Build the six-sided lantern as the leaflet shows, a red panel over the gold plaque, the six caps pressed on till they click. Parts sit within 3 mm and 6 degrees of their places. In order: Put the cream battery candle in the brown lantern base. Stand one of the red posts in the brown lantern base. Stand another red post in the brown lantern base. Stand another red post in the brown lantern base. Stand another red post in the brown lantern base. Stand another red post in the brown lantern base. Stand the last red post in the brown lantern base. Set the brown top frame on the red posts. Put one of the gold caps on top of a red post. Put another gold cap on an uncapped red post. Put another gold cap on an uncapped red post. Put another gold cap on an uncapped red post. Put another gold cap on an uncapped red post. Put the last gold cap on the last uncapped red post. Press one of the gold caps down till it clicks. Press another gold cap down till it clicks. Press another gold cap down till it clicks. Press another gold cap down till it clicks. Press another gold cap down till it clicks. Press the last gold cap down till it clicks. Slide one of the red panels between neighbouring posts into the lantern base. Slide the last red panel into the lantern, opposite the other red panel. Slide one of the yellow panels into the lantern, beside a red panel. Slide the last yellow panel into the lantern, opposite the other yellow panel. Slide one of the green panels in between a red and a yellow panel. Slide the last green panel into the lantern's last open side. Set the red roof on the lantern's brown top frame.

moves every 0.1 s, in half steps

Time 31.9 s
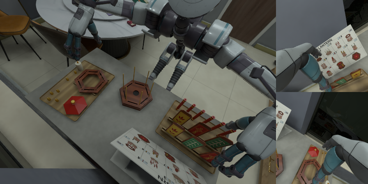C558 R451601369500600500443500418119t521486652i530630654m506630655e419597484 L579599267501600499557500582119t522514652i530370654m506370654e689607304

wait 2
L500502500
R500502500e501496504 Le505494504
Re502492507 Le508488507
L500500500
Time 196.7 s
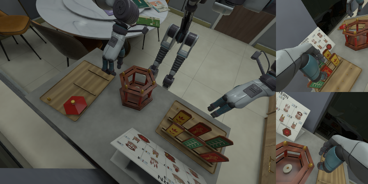C558 R482620357503600501442502418029t522533653i534582655m509583655e429541470 L597613306500600500586500550040t522472653i534412655m509412654e725550362

R394526481e490514539
R392532481e492516533
R393534479
R394538481499500502500
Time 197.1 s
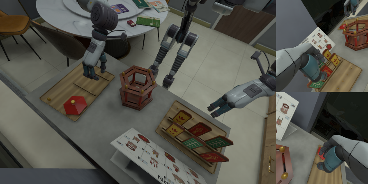C558 R463626353503600501443503418029t522533653i534582655m509583655e428544477 L597613306500600500586500550040t522472653i534412655m509412654e725551362

R395540479
R397540480e499516510
R397544480e499516502
R397542480e500516500
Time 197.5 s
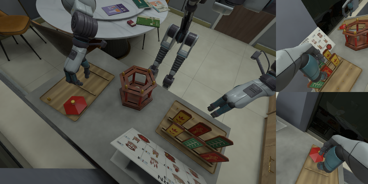C558 R440635348502600501443502418029t522533653i534582655m509583655e427547479 L597613306500600500586500550040t522472653i534412655m509412654e725550362

R399548481499500504500e501524492
R399544479e502522488
R401548479e504522482
R399550481e505524480
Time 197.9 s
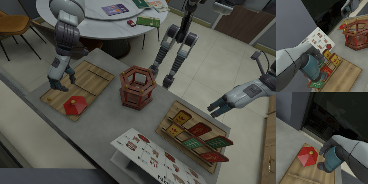C558 R419644344501600501443502418029t522533653i534582655m509583655e428552476 L597613306500600500586500550040t522472653i534412655m509412654e725551362

R399548481e506526477
R400550481e507530469
R403552480497500503500e510532465
R403550480e513534458
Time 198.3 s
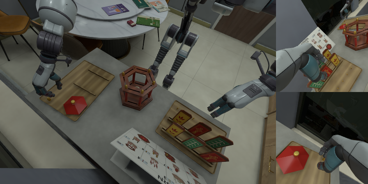C558 R399654340501600501443501418029t522533653i534582655m509583655e429557470 L597613306500600500586500550040t522472653i534412655m509412654e725551362

R416548480
R431542484
R455534490
R472520494
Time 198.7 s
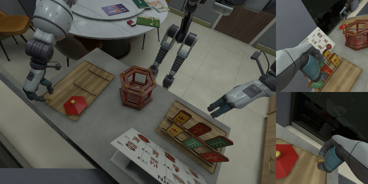C558 R387662337501600500443501418029t522533653i534582655m509583655e432564462 L597613306500600500586500550040t522472653i534412655m509412654e725551362

R486510497
hold
hold
hold
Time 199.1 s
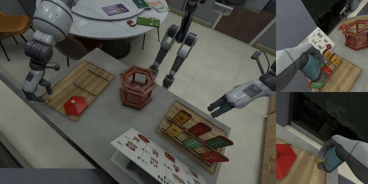C558 R385663337500600500443500418029t522533653i534582655m509583655e433565461 L597613306500600500587500550040t522472653i534412655m509412654e725551362

hold
R503508499t500503500i500498500m500498500
R503516499t500506500i500494500m500495500
R503528499t500506500m500495500
